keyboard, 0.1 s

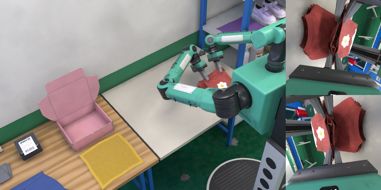R 376 1341 1599, 24 78 -58, -45 62 64, 8. L 280 1343 1532, 47 77 -43, 45 -63 -64, 9. Base. Camera 2243, -6 69 73, 100 9 0

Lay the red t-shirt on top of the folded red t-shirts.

R> a1 f2 w1 L> a1 f3 w2 x4
